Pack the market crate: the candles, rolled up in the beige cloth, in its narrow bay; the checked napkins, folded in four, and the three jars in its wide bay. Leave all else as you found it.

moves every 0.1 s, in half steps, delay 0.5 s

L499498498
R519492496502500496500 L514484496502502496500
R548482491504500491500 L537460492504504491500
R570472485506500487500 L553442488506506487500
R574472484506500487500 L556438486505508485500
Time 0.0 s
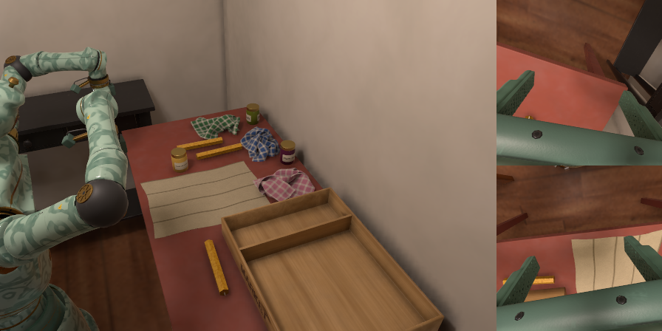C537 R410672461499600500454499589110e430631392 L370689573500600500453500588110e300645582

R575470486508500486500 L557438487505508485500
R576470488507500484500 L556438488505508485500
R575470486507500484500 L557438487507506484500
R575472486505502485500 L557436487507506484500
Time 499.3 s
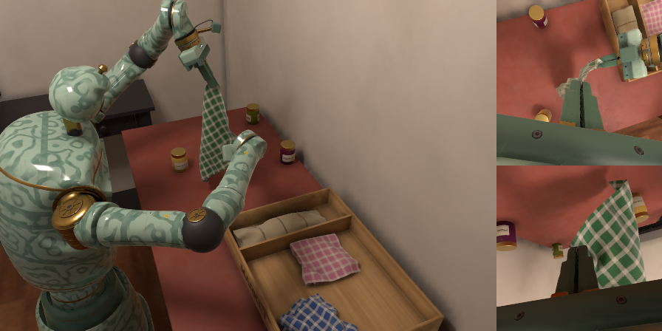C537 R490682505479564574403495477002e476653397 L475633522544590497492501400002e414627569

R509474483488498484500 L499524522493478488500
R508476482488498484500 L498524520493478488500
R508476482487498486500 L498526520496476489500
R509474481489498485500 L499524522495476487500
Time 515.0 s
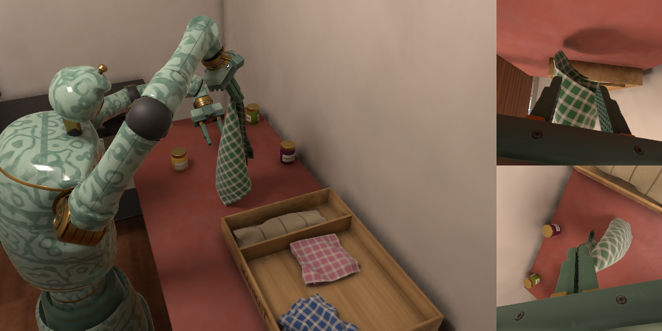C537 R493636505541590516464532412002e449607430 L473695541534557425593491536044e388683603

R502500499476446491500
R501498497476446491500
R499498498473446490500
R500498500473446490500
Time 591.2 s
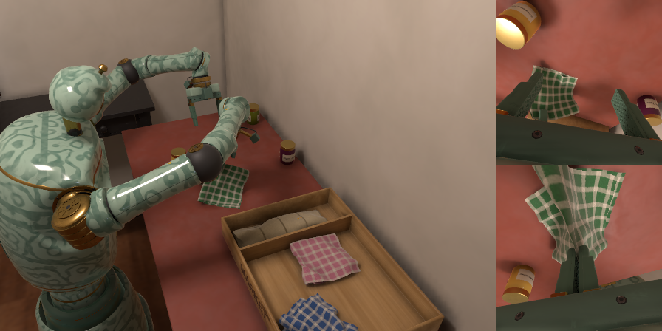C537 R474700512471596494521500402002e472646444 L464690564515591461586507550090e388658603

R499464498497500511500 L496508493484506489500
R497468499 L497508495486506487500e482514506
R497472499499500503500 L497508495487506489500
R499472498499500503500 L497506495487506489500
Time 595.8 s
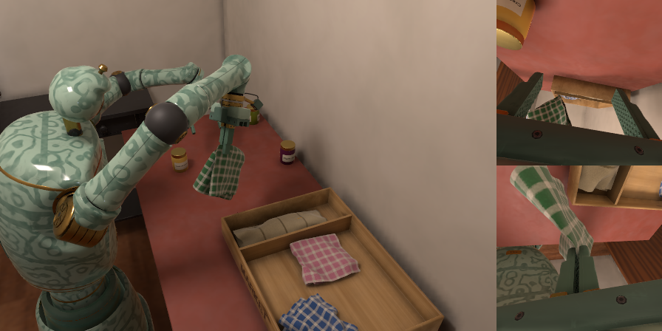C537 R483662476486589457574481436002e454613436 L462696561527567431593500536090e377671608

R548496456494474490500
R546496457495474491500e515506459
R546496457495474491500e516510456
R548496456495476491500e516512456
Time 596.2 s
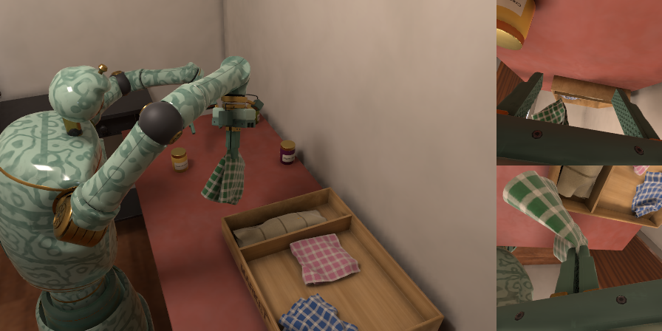C537 R490660468498588453584475451002e454612431 L462696561527567431593500536090e377671608

R549496457495476491500e513512455
R547494458495474491500e515514454
R546496457495474491500e515518450
R549498462495476491500e514518457
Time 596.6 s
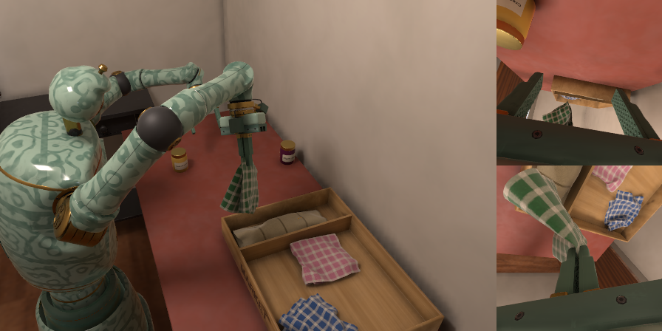C537 R500660458512586450589468468002e456612423 L462696561527567431593500536090e377671608

R552500470497482490500
R554500478499486491500
R553500480499486491500
R553500480499486491500
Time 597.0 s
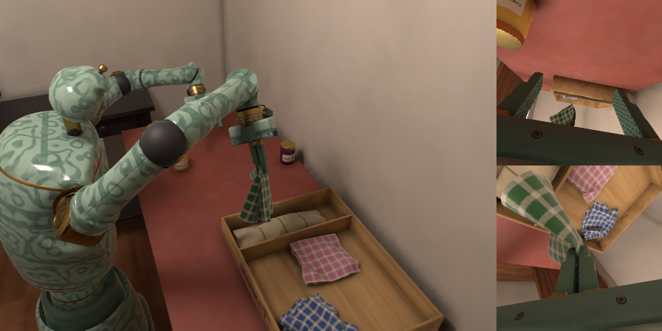C537 R511659449527583451591462485002e459615413 L462696561527567431593500536090e377671608

R553500480499484491500
R553500480499486491500
R553502480499486491500
R553502480499486491500
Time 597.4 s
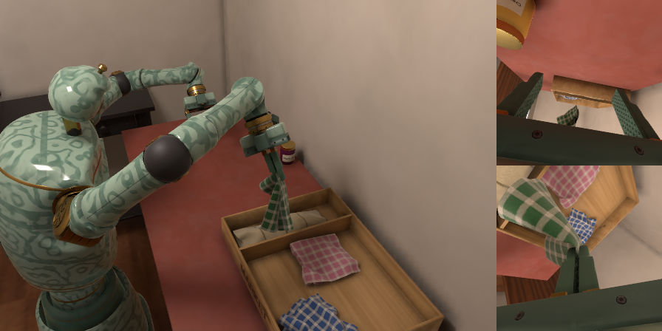C537 R522659443538580454590456497002e461619408 L462696561527567431593500537090e377671608

R551500480501484490500
R551500480499484491500
R553500480499486491500
R542500485500490493500
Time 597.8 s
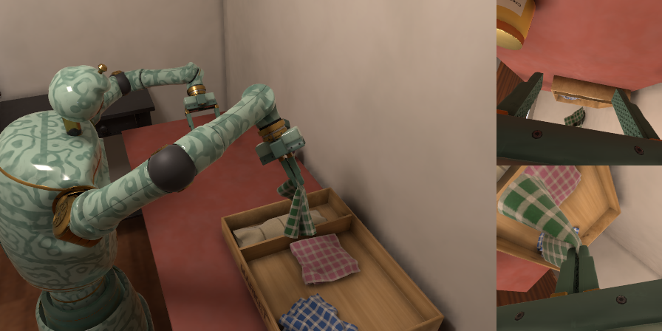C537 R533660439547578458587451507002e464622405 L462696561527567431593500536090e377671608

R521500492
R503498498
hold
hold
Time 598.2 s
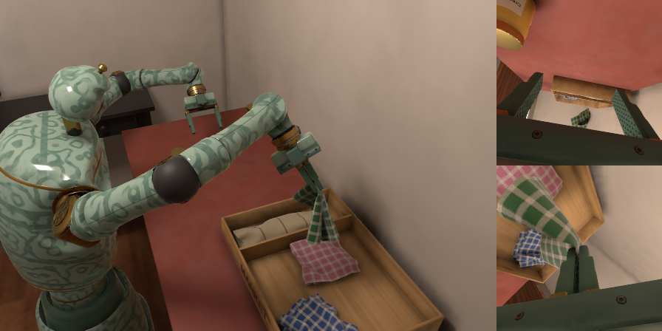C537 R544660435556574463583446516002e466626402 L462696561527567431593500536090e377671608

hold
hold
hold
hold
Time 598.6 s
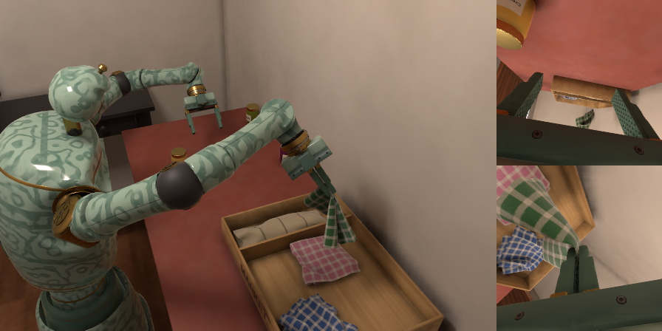C537 R549660434559573465581444518002e466628401 L462696561527567431593500536090e377671608

hold
hold
hold
hold
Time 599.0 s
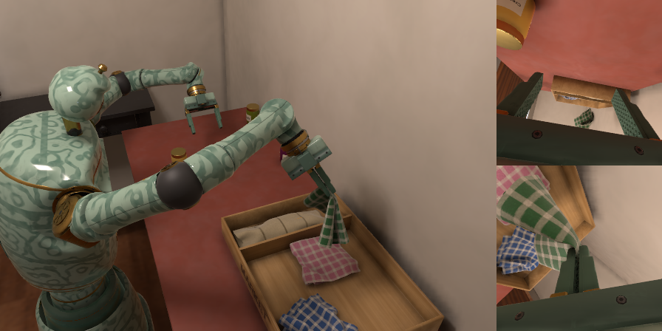C537 R549660434559573465581444518002e466628401 L462696561527567431593500536090e377671608

hold
hold
hold
hold
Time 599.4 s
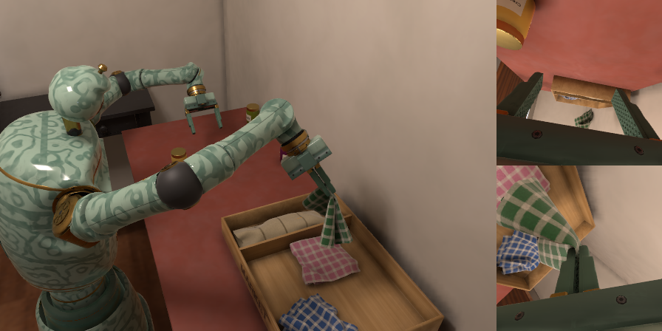C537 R549660434559573465581444518002e466628401 L462696561527567431593500536090e377671608

hold
hold
hold
hold
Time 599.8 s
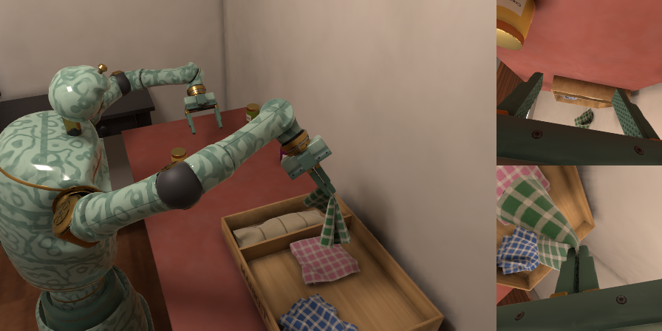C537 R549660434559573465581444518002e466628401 L462696561527567431593500536090e377671608

hold
hold
hold
R519504493500496500500
R540508486501492497500
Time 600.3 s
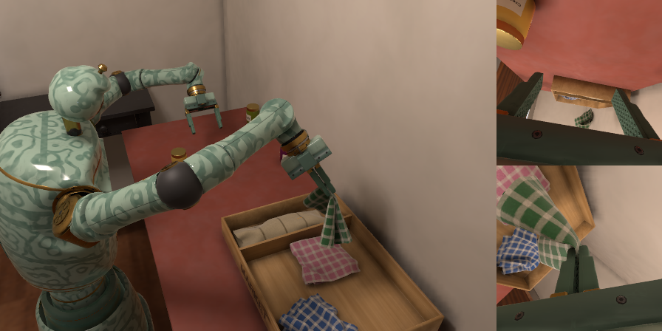C537 R549660434559573465581444518002e466628401 L462696561527567431593500536090e377671608

R551512484501492497500
R551510484501492497500
R549510485501492497500
R549510485500492496500
R551510484500492496500
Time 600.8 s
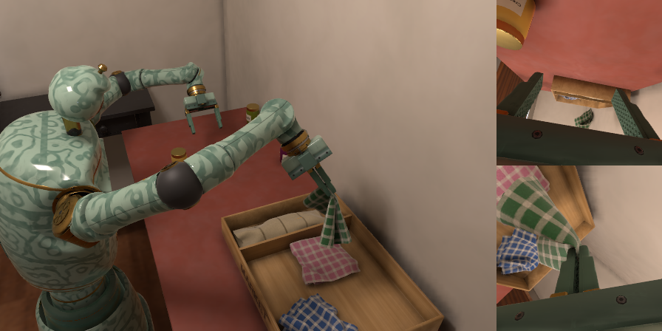C537 R550660433559573466581444519002e467628401 L462696561527567431593500536090e377671608

R548510483501492497500
R540514488501494497500
R534516494
R531518498499496498500
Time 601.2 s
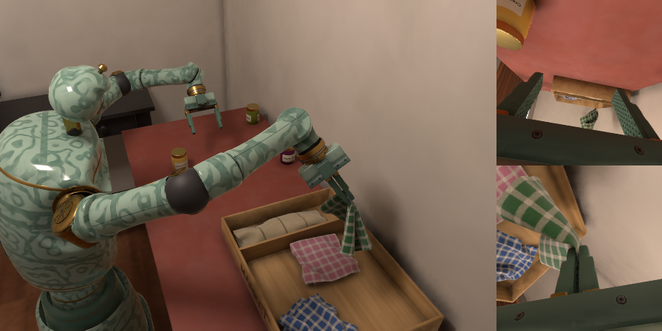C537 R562663430562573470579443523002e471634404 L462696561527567431593500537090e377671608

R530520499
R529520497
R527518496500498500500
R529516497500496500500
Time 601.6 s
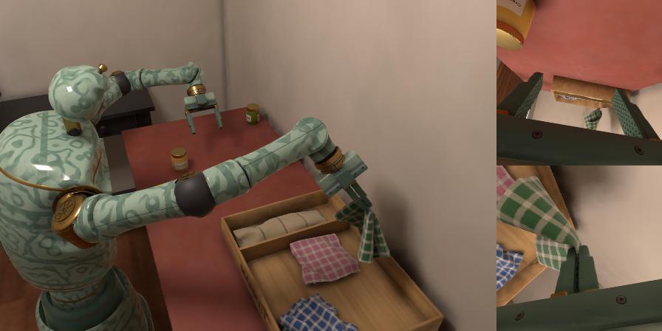C537 R571666427564572473577442526002e473638407 L462696561527567431593500537090e377671608

R529518497
R517520497500496500500
R508520498498496501500
R502518496498496501500
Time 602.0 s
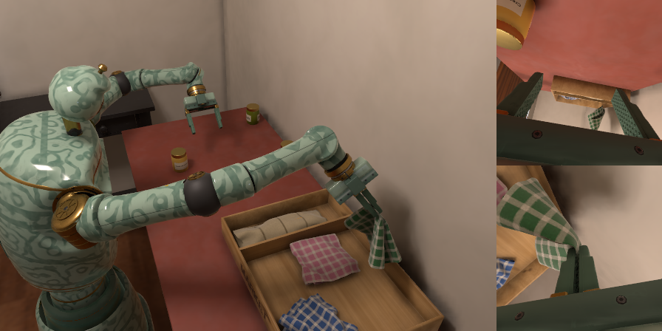C537 R577670426565572473576441527002e476643413 L462696561527567431593500537090e377671608

R500520500499494503500
R501520497499494503500
R499520498499494503500
R495516496498492504500
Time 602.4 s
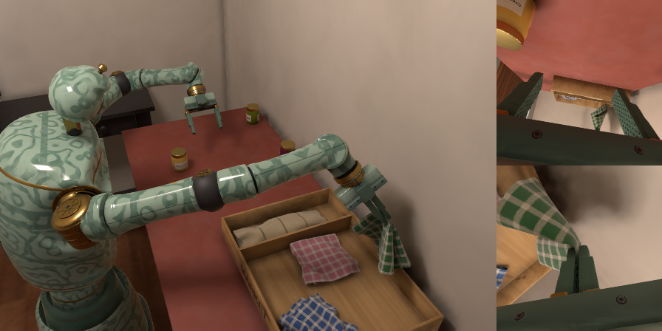C537 R583675426565572475576442530002e478649422 L462696561527567431593500536090e377671608

R489512493497490506500
R485510490497488506500
R484510489497488506500
R485510486496486509500
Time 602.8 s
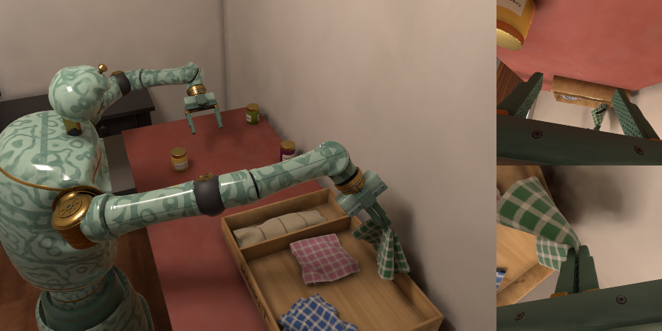C537 R583680425565573477576443533002e478651420 L462696561527567431593500536090e377671608

R484510484494484510500
R481510483494484510500
R480510482494484510500
R481512479493482511500
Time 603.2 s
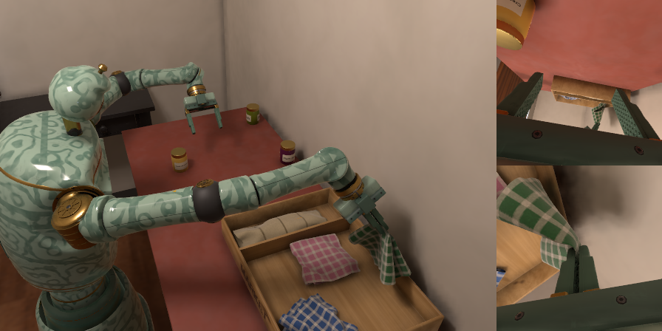C537 R581682424563575480575447540002e478650412 L462696561527567431593500536090e377671608

R482516478493480511500
R481518476493480511500
R483518475493482509500
R483518475494484506500
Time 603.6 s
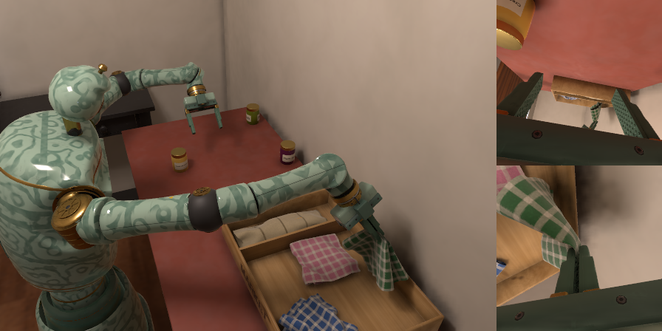C537 R578685421560578484573454550002e477649405 L462696561527567431593500536090e377671608

R485520479498488504500
R487520478499488503500
R487518478499488503500
R486518476498488501500
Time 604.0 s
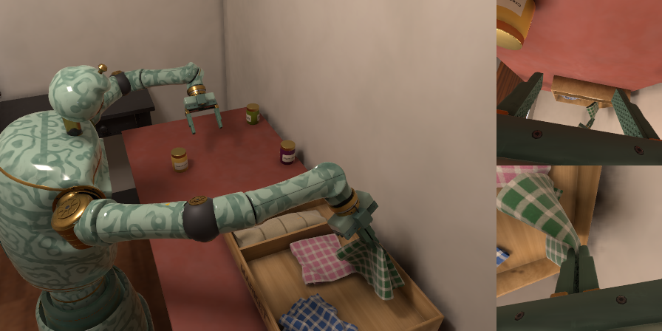C537 R575688417557581487569461561002e475650400 L462696561527567431593500536090e377671608

R487518478500490500500
R492510486500494500500
R497502495
hold
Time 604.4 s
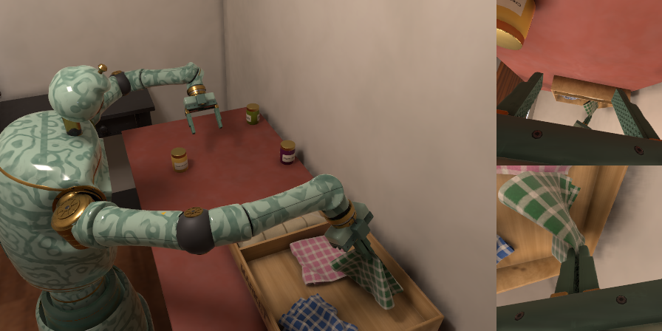C537 R572693412555583491563465569002e473651390 L462696561527567431593500536090e377671608

hold
hold
hold
hold
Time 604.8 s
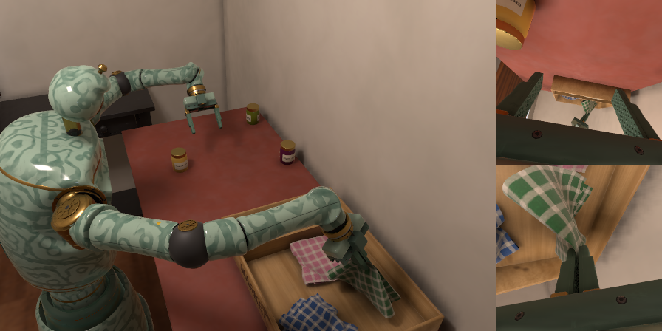C537 R570696408556583494559465573002e471653386 L462696561527567431593500536090e377671608

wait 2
R495506491498494501500
R491514484499488503500
R488520479499486503500
R488518479499486503500
R489518481498486504500
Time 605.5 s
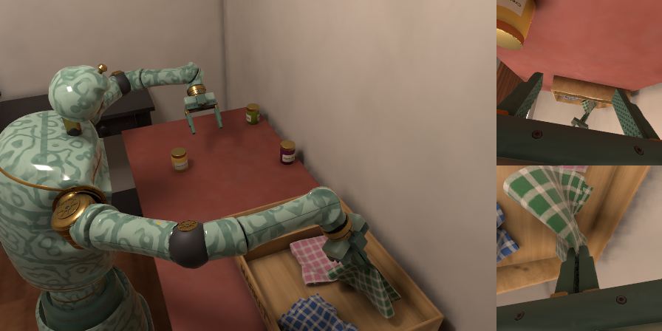C537 R570696408556583494559466573002e471653386 L462696561527567431593500536090e377671608

R491518480498488504500
R491520480500490504500
R490518478504492502500
R490518478505492501500
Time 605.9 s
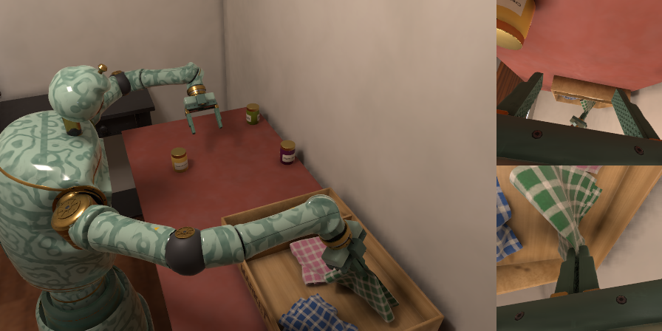C537 R568699405555584498553467578002e469655381 L462696561527567431593500536090e377671608

R490520478505492501500
R491520480505492501500
R492520479504494500500
R492520482505498501500
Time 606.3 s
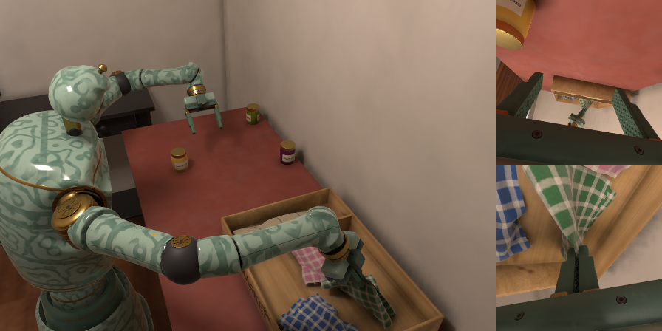C537 R566703401553585502548468582002e468657378 L462696561527567431593500536090e377671608

R493518483507502500500
R494516485509504499500
R493516483509504499500
R493516483509504499500
